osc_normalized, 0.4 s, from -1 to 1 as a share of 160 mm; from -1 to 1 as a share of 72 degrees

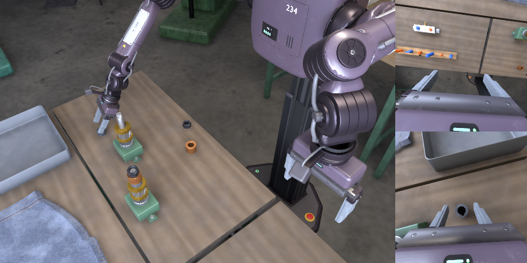R 609 -453 49, 53 -11 -84, -20 -98 0, 60. L 475 409 447, 0 0 -100, 0 -100 0, 110. Base. Camera 847 573 993, -40 -57 -72, -79 61 -4

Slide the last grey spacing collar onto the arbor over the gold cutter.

[-0.003, 0.008, -0.068, 0.000, 0.000, 0.000, -0.09, 0.000, 0.000, 0.000, 0.000, 0.000, 0.000, -1.00, 0.000, 0.000, 0.000]
